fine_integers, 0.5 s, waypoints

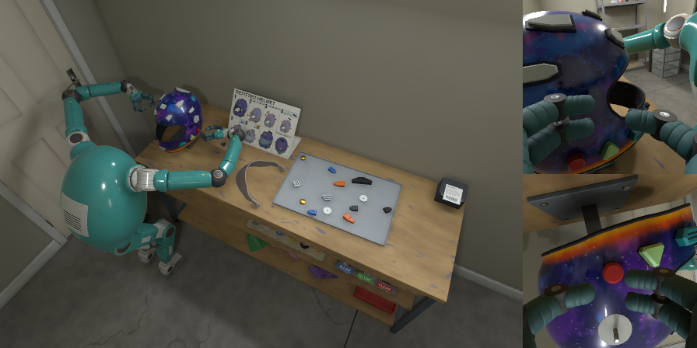R 555 -204 923, -12 98 -19, -98 -9 17, 24, tips 0 -21 129, 12 20 131, -12 20 131. L 494 127 1026, -27 -95 -13, -94 29 -16, 26, tips 0 22 129, 12 -21 131, -12 -21 131. Base. Camera -419 -1199 2211, 52 33 -79, 49 -87 -5
55517,-20410,92331,-13542,14248,13036,2444,0,-2138,12937,1151,2010,13051,-1152,2023,13070,49435,12653,102611,9777,-15376,10636,2570,0,2203,12905,1152,-2076,13097,-1151,-2077,13074,0,0,0

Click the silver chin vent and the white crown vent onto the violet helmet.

55999,-20783,93324,-15038,14755,12434,2470,0,-2100,12940,1151,2024,13042,-1151,2093,13052,47572,13580,107274,7511,-17493,10126,2506,0,2163,12884,1151,-2088,13089,-1152,-2092,13067,-2,-7,0
